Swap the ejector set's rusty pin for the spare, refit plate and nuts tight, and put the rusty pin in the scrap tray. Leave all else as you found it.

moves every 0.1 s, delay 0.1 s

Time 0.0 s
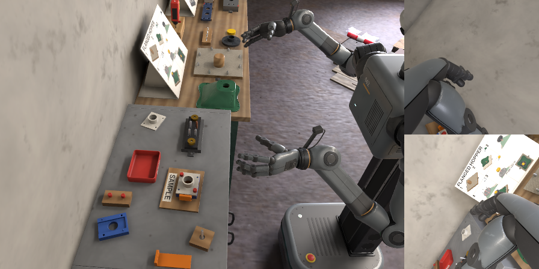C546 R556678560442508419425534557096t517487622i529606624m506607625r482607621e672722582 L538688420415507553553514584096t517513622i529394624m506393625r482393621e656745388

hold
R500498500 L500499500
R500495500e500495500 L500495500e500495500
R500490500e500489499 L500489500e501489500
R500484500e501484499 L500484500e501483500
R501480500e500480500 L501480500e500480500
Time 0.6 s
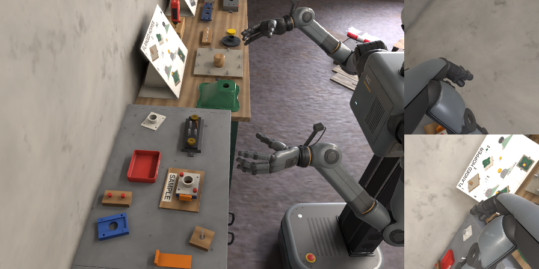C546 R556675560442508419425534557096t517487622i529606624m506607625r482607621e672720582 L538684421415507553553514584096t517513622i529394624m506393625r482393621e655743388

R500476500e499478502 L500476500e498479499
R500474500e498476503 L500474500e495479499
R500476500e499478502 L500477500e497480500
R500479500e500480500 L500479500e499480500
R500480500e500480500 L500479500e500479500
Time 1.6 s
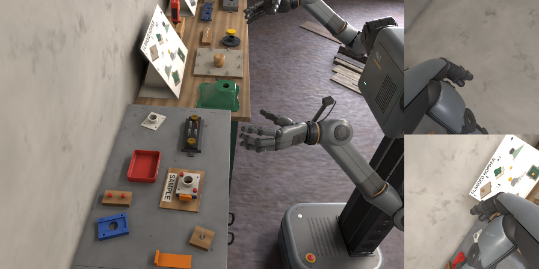C546 R556650560442508419425534557096t517487622i529606624m506607625r482607621e672697582 L538660421415507553553514584096t517513622i529394624m506393625r482393621e654720387

R500479500e500479500 L501478500e500479500
R500479500e500479500 L501479499e500480500
R500481500e501480500 L500481499e501480500
R500480500e500480500 L500480500e500480500
R500480500e500480499 L500480500e500480500
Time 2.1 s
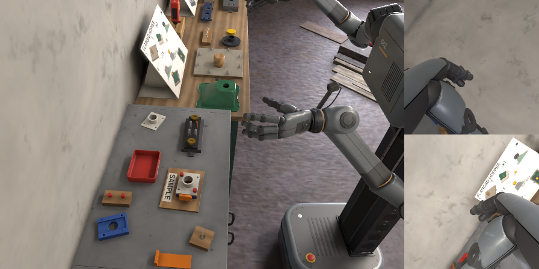C546 R556639560442508419425534557096t517487622i529606624m506607625r482607621e672685582 L538649420415507552553514584096t517513622i529394624m506393625r482393621e654709387

R500480500e500480499 L500480500e501480501
R501480500e501480499 L500480500e501479501
R501479500e501479500 L500480500e500479500
R500480500e501480500 L500481500e501480500
R500484500e501482498 L500484500e504480501
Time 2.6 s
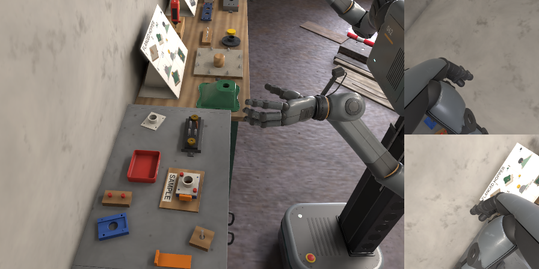C546 R556628560442508419425534557096t517487622i529606624m506607625r482607621e672674582 L538638420415507553553514584096t517513622i529394624m506393625r482393621e654697387

R500490500e502487497 L500489500e505484501
R500495499 Le503492501
hold
hold
hold
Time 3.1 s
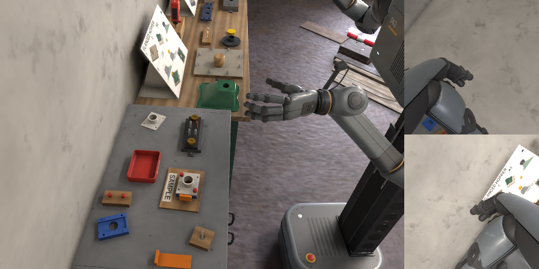C546 R556624560442508419425534557096t517487622i529606624m506607625r482607621e673668581 L539634420415507552553514584096t517513622i529394624m506393625r482393621e656691388

hold
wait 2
Rr501487501
Rr503461495
Rr505440469
Rr504449452
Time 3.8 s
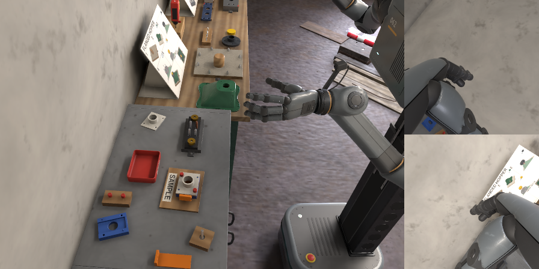C546 R556624560442508419425534557096t517487622i529606624m506607625r485579620e673668581 L538634420415507553553514584096t517513622i529394624m506393625r482393621e656691388

Rr501475453
Rr500494474
Rr500500491
Rr500500497
B503500505
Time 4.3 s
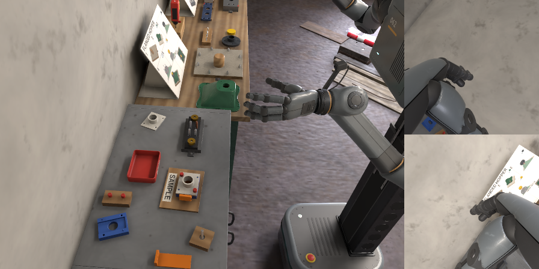C546 R556624560442508419425534557096t517487622i529606624m506607625r487540568e673668581 L538634420415507553553514584096t517513622i529394624m506393625r482393621e656691388

B509500516
B517500532
R495501498 L497501498 B524501547
L495502497 B531502559
L496502496 B535502567
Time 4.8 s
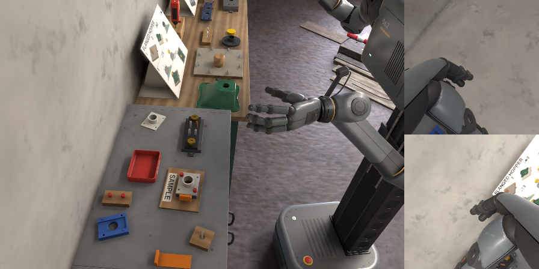C546 R540624547451507413419534549096t517487622i529606624m506607625r487540567e657668580 L537634406410507543544514589096t517513622i529394624m506393625r482393621e656691386

R497500497 B538503570
B539503572
B539503571
B537502565
B533502558
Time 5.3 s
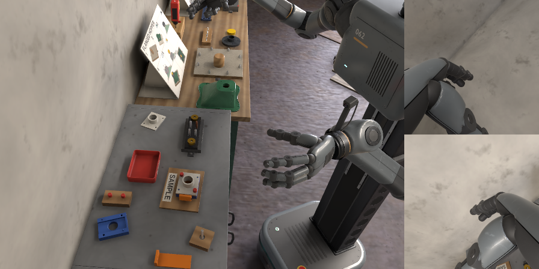C546 R503624504476508403409534525096t517487622i529606623m506607625r487540567e608668568 L538634367402507518519514597096t517513622i529394623m506393625r482393621e659691381

B527502549
R503499502 B520501537
B512501521
L503498504
R504498505
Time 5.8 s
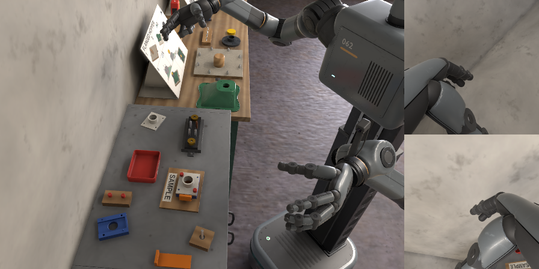C546 R489624477490508401407534512096t517487622i529606623m506607625r487540567e580668554 L543634347400507504505514599096t517513622i529394623m506393625r482393621e662691378

hold
hold
hold
B500500500
hold
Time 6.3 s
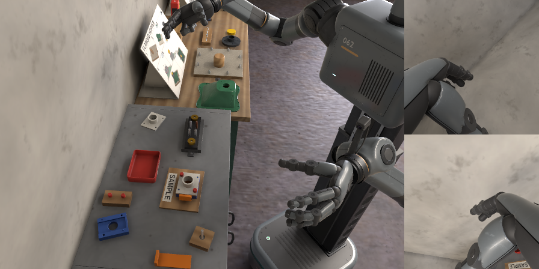C546 R490624479490508401407534512096t517487622i529606623m506607625r487540567e580668555 L543634348400507504505514599096t517513622i529394623m506393625r482393621e661691378

R501499501498500499500
R500499500495501497500
R498499498492502495500e502501499
R497498496489503494500
R497498496485503492500e505503499
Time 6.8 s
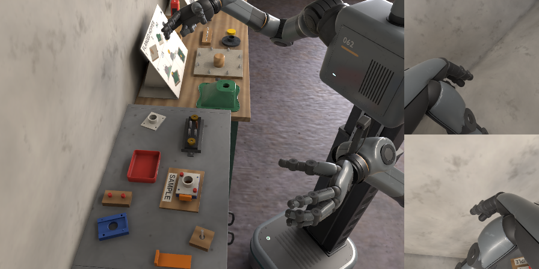C546 R489623478488499401409540511096t517487622i529606623m506607625r487540567e581669554 L543634349400507504505514599096t517513622i529394623m506393625r482393621e661691378

R496497496482504490500e505503499
R495497497479504487500e505504498
R495498498476504485500e506506496
R494499500473504484500e508507496
R493500500470505482500e509507496
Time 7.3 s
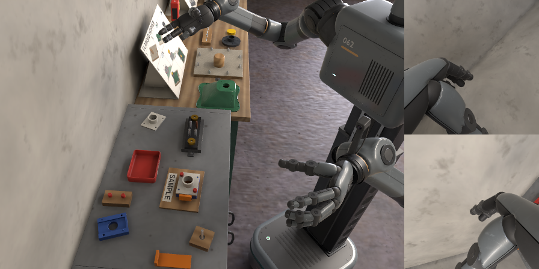C546 R486621477477466409422562497096t517487622i529606623m506607625r487540567e583671553 L543634348400507504505514599096t517513622i529394623m506393625r482393621e661691378

R492502501467505479500e510507496
R492504504464504478500e510507495
R492507507461504476500e511508494
R492511509459503475500e512508493
R491515510456503475500e512507493
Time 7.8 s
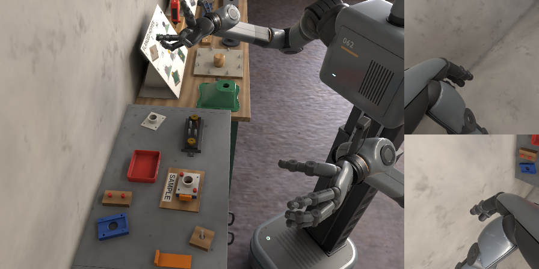C546 R480622480448432449449573454096t517487622i529606623m506607625r487540567e588675550 L543634348400507504505514599096t517513622i529394623m506393625r482393621e661691378

R492520510454503474500e512507493
R493525511453503473500e513507492
R495530511451503473500e514507492
R498534511449503474500e514507492
R500538511447504475500e514507492
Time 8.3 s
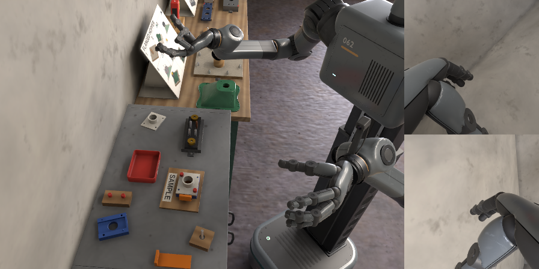C546 R475635489414449511473526407096t517487622i529606623m506607625r487540567e595679546 L543634348400507504505514599096t517513622i529394623m506393625r482393621e661691378

R503542509447505476500e514505492
R506545506447507478500e515505491
R510546504447509480500e515505490
R513547503448510482500e515504491
R516546501449512484500e514503491
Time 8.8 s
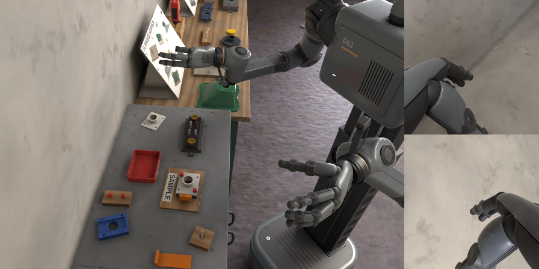C546 R478662494410518540457448426096t517487622i529606623m506607625r487540567e603683540 L543634348400507504505514599096t517513622i529394623m506393625r482393621e661691378

R520545499451514486500e514503491
R523544498453515488500e514503491
R525541497456517489500e514503491
R526538497459519491500e512502490
R528535497462520493500e512502490
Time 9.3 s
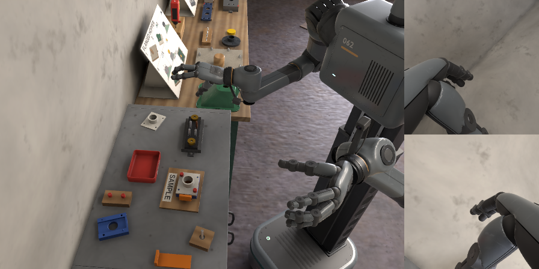C546 R491687492430568522431428504096t517487622i529606623m506607625r487540567e611684536 L543634348400507504505514599096t517513622i529394623m506393625r482393621e661691378

R529532497465521494500e512502491
R529528497470521495500e510501491
R528525497474521496500e509500491
R528522497476520496500e509501492
R526518497480519497500e508501493
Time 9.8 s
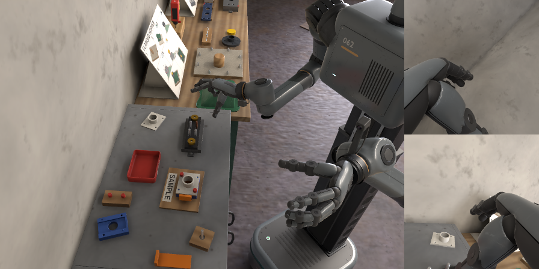C546 R507704490441581501440455567096t517487622i529606623m506607625r487540567e618684531 L543634348400507504505514599096t517513622i529394623m506393625r482393621e661691378

R524515498483517498500e507501493
R522513498486516499500e507500494
R519510499489514499500e505500495
R516508499492511499500e504500496
R513506499493509499500e503500497
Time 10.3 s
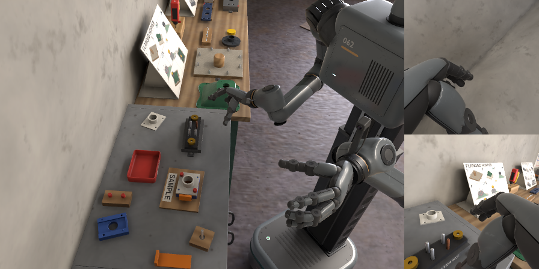C546 R519712489443582496463479591096t517487622i529606623m506607625r487540567e622684528 L543634348400507504505514599096t517513622i529394623m506393625r482393621e661691378

R510504499495507499500e502500497
R506503499498504500500e501500498
hold
R500500501500500500500
hold
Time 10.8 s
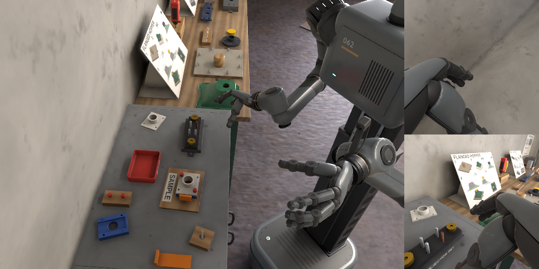C546 R523713488442582496471485595096t517487622i529606623m506607625r487540567e623684527 L543634348400507504505514599096t517513622i529394623m506393625r482393621e661691378

hold
R493503504498503496500t500501500i500499500m500499500e489506499
R486505507497506492500t500506502i499494501m500493500e478511497
R483507509497507489500t500512502i499489501m500488500e476513491
R482508510497507489500t500514502i499486501m500488500e475512491
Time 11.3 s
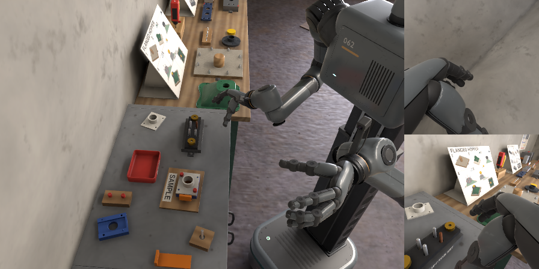C546 R519715491449586496476490596095t517490623i529602624m506603625r487540567e618686526 L543634348400507504505514599096t517513622i529394623m506393625r482393621e661691378

R482507509497508489500t500511500i499488500m500488500e471510493
R483506509497508489500t500509499i499489500m500488500e471510489
R483507510498508489500t500508499i499489500m500488500
R482508510498508489500t500512500i499488500m500488500
R482507509498508489500t500512500i499489500m500488500
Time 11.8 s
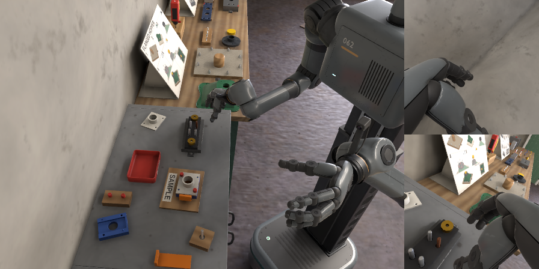C546 R510720496467594497489499599058t517508623i527582625m506583625r487540567e604692520 L543634348400507504505514599096t517513622i529394623m506393625r482393621e661691378

R482508510499508490500t500511500i500495500m500495500
R482508510500508490500t500502500i500497500m500495500
R482507510500509490500t500502500m500498500
R482507510500509490500t500501500i500497500e473502474
R483507509500508490500t501514498i499492499m500494498r500500498e477502462
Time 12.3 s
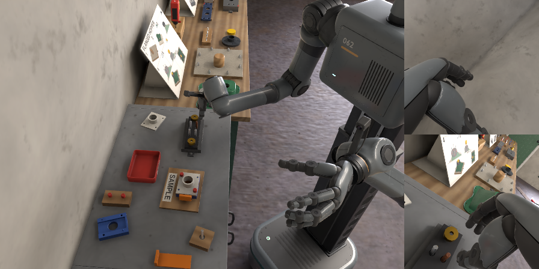C546 R501724502486599499505502600039t517518624i526574625m506573625r487540567e589695511 L543634348400507504505514599096t517513622i529394623m506393625r482393621e661691378

R485507508500507490500t500502500i500499500m500499500r500500501e479500462
R487507506501506492500i500502500m500501500r500500501e480497469
R493504504501504496500m500503501r500500501e487497483
R498501502
R500500501500500500500
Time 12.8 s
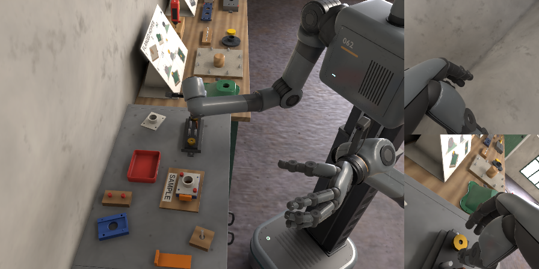C546 R495727505500600500516500599035t517521624i526573625m506573624r487540567e578695495 L543634348400507504505514599096t517513622i529394623m506393625r482393621e661691378

hold
R500501500
R499508501
R499516502
R500519502
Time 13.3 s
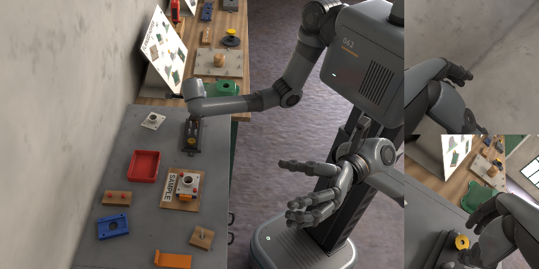C546 R494730505500600500516500599036t517521624i526573625m506573625r487540567e578695495 L543634348400507504505514599096t517513622i529394623m506393625r482393621e661691378

R500517501
R500510500
R500504499
hold
hold
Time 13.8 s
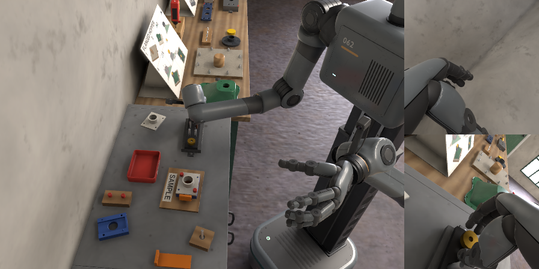C546 R494736506500600500516500599035t517521624i526573625m506573625r487540567e579695495 L543634348400507504505514599096t517513622i529394623m506393625r482393621e661691378

Rt500499500
hold
hold
R499499499
Rt500498500
hold
hold
Rt500497500
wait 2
Rt501501501i500497500m500497500
Rt501504500i500495500m500495500
Rt501504500i500495500m500495500
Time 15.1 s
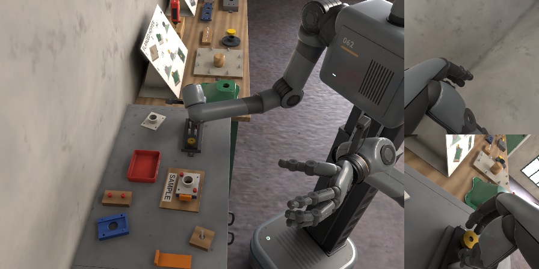C546 R494735506500600500516500599034t516522623i526572625m506573625r487540567e579695495 L543634348400507504505514599096t517513622i529394623m506393625r482393621e661691378

Rt500505500i500495500m500495500
Rt500504500i500495500m500499500
Rt500504500i500499500
Rt501506499i500496499m500496499
Rt502523492i499488496m500487495r500500497
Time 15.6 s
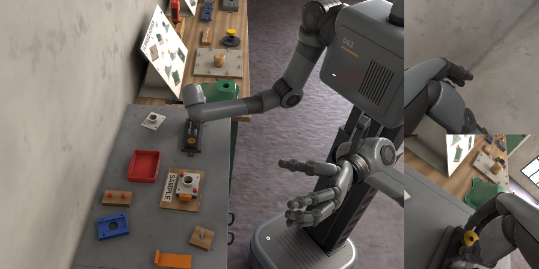C546 R494735505500600500516500599024t517527624i525567625m506569625r487540567e579695495 L543634348400507504505514599096t517513622i529394623m506393625r482393621e661691378

Rt504535485i498481493m500481492
Rt504535484i498480493m500481492r500500497
Rt504535484i498479493m500480492r500500497
R501500500500497500500t505536483m500480491r500500497
R501500500500493500500i498479492r500500497
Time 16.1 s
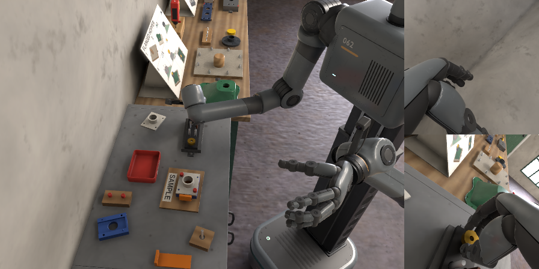C546 R494736505500600500515500599020t517530623i525566625m506567625r487540562e579695495 L543634348400507504505514599096t517513622i529394623m506393625r482393621e661691378

R500500500500491500500t505537482i498478492m500479491r500500497
R500500501500491500500t506539480i498477491m500478490
R500500501500489500500r500501497
R500500501500487500500
R500500501500484500500
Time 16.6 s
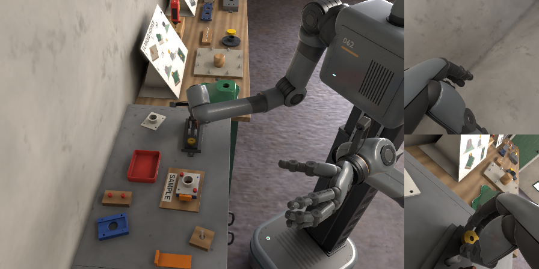C546 R494736505500600500497500600020t517529623i525565625m506566624r487541558e582696498 L543634348400507504505514599096t517513622i529394623m506393625r482393621e661691378

R500500501499480501500r500501499e515501522
R500499501499473501500e515497544
R500500501500467500500e516493552
R500500501500467500500
R500500501499471500500
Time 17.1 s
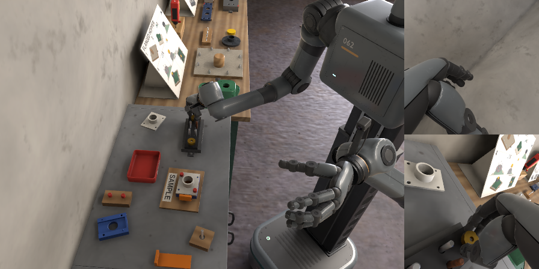C546 R494736505500600501451499587020t516529623i525565624m506566624r487542557e590695515 L543634348400507504505514599096t517513622i529394623m506393625r482393621e661691378

R499500501499479500500
R499500501500487500500
R499500501500493500500
hold
hold
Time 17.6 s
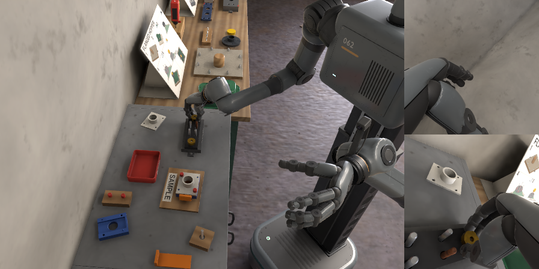C546 R495736505500600500428500569020t516529623i525564624m506566624r487542557e595692525 L543634348400507504505514599096t517513622i529394623m506393625r482393621e661691378

Rt504532487i499484494m500484493
R499501502t501511497i500494498m500494498
Rt500499500i500501500m500501500
R499500501t500499500
R499499501t500499500i500502500m500502500
Rt500499500i500503500m500502500
R499500502t500495499i501506500m500506500r500499502
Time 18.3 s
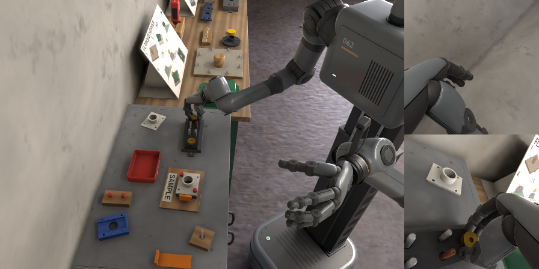C546 R494735505500600500428500570026t516525624i525566624m506568625r487542557e595692525 L543634348400507504505514599096t517513622i529394623m506393625r482393621e661691378

R498500503t501494499i501506500r500499505
R498500503t501495500r500498506
R499500504t501498500r500499506
R501500505t500501500r500499505
R502500507t500502500
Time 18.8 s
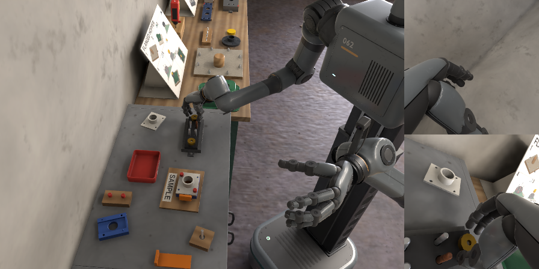C546 R494735507500600500428500570039t517518623i526573624m506573625r487540564e595691525 L543634348400507504505514599096t517513622i529394623m506393625r482393621e661691378

R501500510t499503500r500500502e502496508
R499500514t499505500
R493500516
R487500515t500508500
R481500507t502511500
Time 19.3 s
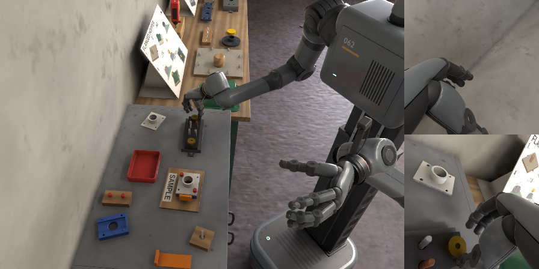C546 R493735513500600500428500570042t514514624i526573624m506573625r487540566e596690528 L544634348400507504505514599096t517513622i529394623m506393625r482393621e661691378

R478499496t504511500
R482499486t506508500
R489499478t507503500
R502500477t505498500
R512500483t502495500 L502500498
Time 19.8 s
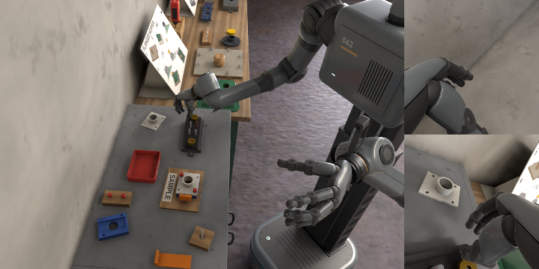C546 R485735509500600500428500570029t518528623i526573624m506573625r487540566e588691526 L543634348400507504505514599096t517513622i529394623m506393625r482393621e661691378

R519499495t499494500 L502499501
R520499505t498494500
R515501514t496494500e515496511
R509501521t494497500e510495513
R498500523t493502500e502496510
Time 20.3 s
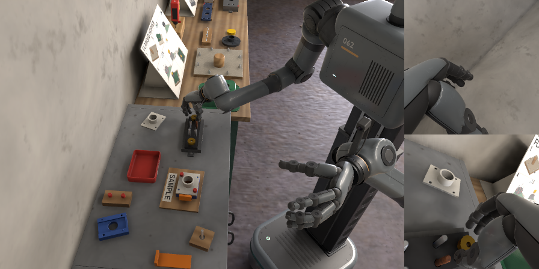C546 R493735508500600500428500569041t520515624i526573624m506573625r487540566e595691526 L543634348400507504505514599096t517513622i529394623m506393625r482393621e661691378

R488500519t495506500e493497506 L499499502
R481500509t498509500
R478500496t502510500 L498501500
R481499486t505509500
R489499478t508506500
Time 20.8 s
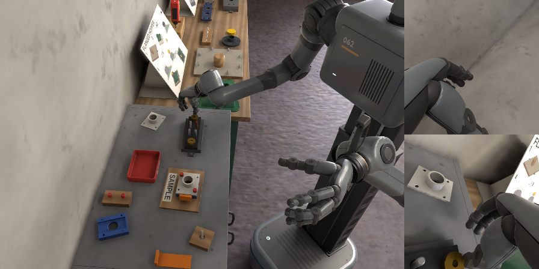C546 R488735514500600500428500570034t509522623i526573624m506573625r487540566e592690528 L543634349400507504505514599096t517513622i529394623m506393625r482393621e661691378

R501500476t508499501 L501501496
R511501480t506494501
R518500491t503490502
R521500504t500489501 L501499502
R516500515t499492501
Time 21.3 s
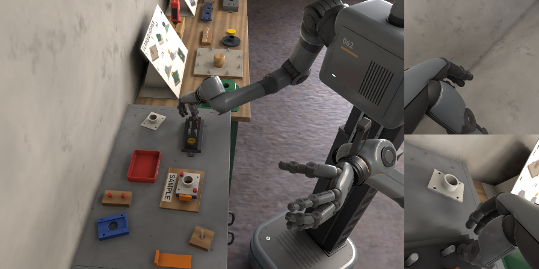C546 R490735505500600500428500569031t522525623i526573624m506573625r487540566e591692524 L543634347400507504505514599096t517513622i529394623m506393625r482393621e662691378

R509500521t496494500e511495513
R498500522t495500500e501495512 L499499502
R488500519t495505499 L498499502
R481500509t497510499
R477500498t501513499 L498501500
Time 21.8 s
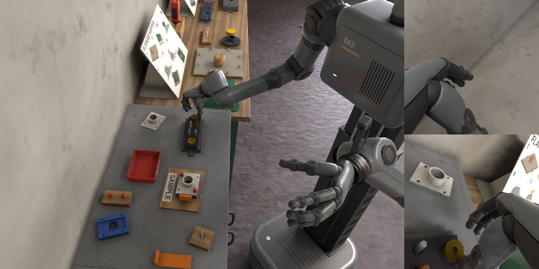C546 R492735514500600500428500570047t513510624i526573624m506573625r487540566e595690529 L544634349400507504505514599096t517513622i529394623m506393625r482393621e661691378

R480499486t505513500
R487499478t509511500
R497499474 L500501496
R509500478t509497501
R518500489t505492502
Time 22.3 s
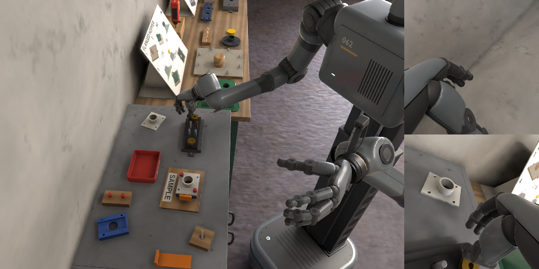C546 R486734507500600500428500569025t518531622i526573624m506573625r487540566e588691525 L543634348400507504505514599096t517513622i529394623m506393625r482393621e661691378

R521500503t502491502
R516499516t498493501e516495512 L501499504
R508500522t495494500
R498501523t494499500 L498500502
R488500519t494506499
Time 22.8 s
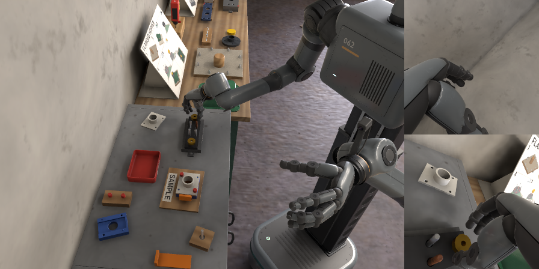C546 R494734510500600500428500569044t520512624i526573624m506573625r487540566e595690528 L544634348400507504505514599096t517513622i529394623m506393625r482393621e661691378

R481500510t497511499 L498500501
R477500498t500513499
R480499485t505513500
R487499478t508510500 L499501498
R498499474t509504501 L500501496
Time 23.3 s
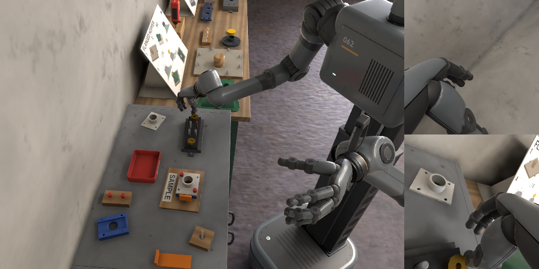C546 R487734512500600500428500569029t510527622i526573624m506573625r487540566e590690528 L543634350400507504505514599096t517513622i529394623m506393625r482393621e661691378

R510500479t507496501 L502501496
R518500490t504491502 L503500498
R521500503t502489502e517498508 L502499501
R516500515t499490501 L500498503
R509500522t495492501
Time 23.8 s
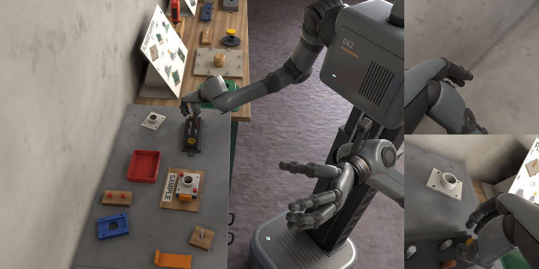C546 R492734506500600500428500569033t524523624i526573624m506573625r487540566e593691526 L544634348400507504505514599096t517513622i529394623m506393625r482393621e661691378

R498500523t495497500 L499500502
R488500519t494504499 L498500502
R481500510t496510499
R477500499t499514499 L498500501
R479499486t504515500 L499501499
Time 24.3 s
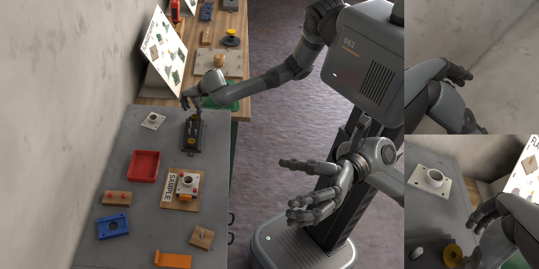C546 R490734515500600500428500570045t510511623i526573624m506573625r487540566e594690529 L543634349400507504505514599096t517513622i529394623m506393625r482393621e661691378

R487499478t508512500
R498499474t510504501 L500501496
R510501478t508497501
R519500490t504493501e512500502
R521499503t501493501 L502499502
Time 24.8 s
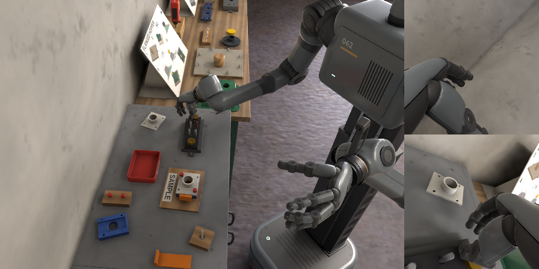C546 R488734505500600500428500569029t520527623i526573624m506573625r487540566e589692524 L543634347400507504505514599096t517513622i529394623m506393625r482393621e661691378

R515499508t498494501
R509501507t496496500
R503501503t496499500 L497500501
R500500501t497500500
hold
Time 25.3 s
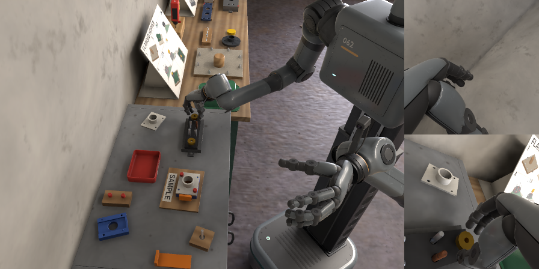C546 R495734507500600500428500570037t517519624i526573624m506573625r487540566e596691527 L543634349400507504505514599096t517513622i529394623m506393625r482393621e661691378

R500500499t500501500 L502500499
L502500500
R500500500
R498500501
R497500503
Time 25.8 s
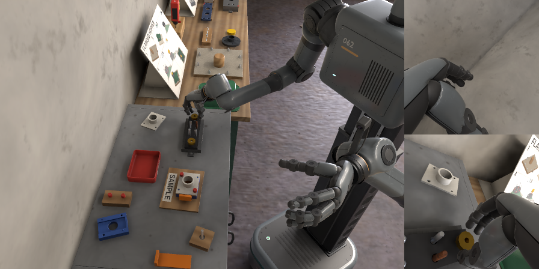C546 R495734507500600500428500570037t517519624i526573624m506573625r487540566e596691527 L543634348400507504505514599096t517513622i529394623m506393625r482393621e661691378

R499500509t500501500
R500500515
R494500517t501505499
R487500514t502506499
R481500505t503506499
